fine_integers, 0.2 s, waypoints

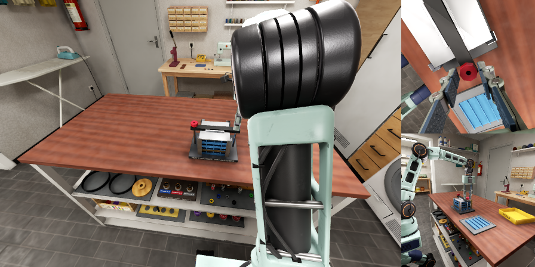R 517 43 159, 0 1 -100, 98 -21 0, 37. Base. Head 6 40. Camera 4 144 519, 76 8 -64, 11 -99 0
51682,4327,15868,-24405,-19695,-91,3667,0,0,0,1061,6987

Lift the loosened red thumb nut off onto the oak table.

51690,4324,15875,-27525,-14993,-41,1972,-5,1,0,1036,6980
